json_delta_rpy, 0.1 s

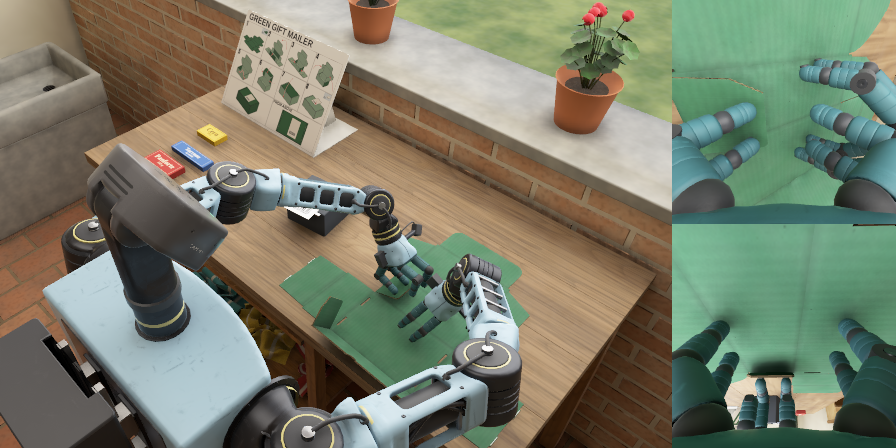R 568 -62 23, 0 43 -90, -100 1 0, 99, tips 18 -58 130, 19 57 130, -19 56 132, -19 -55 131. L 585 -7 39, -1 -54 -84, -2 -84 54, 42, tips 19 28 112, 19 -30 114, -19 -30 114, -19 28 112. Base. Camera -128 -483 1045, 52 51 -69, 70 -71 0

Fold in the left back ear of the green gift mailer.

{"right": {"grip": 0.85}, "left": {"position": {"x": -0.1, "y": -0.9, "z": -1.5}, "grip": 0.36, "index": {"index_x": 0.0, "index_y": 1.2, "index_z": -0.5}}}
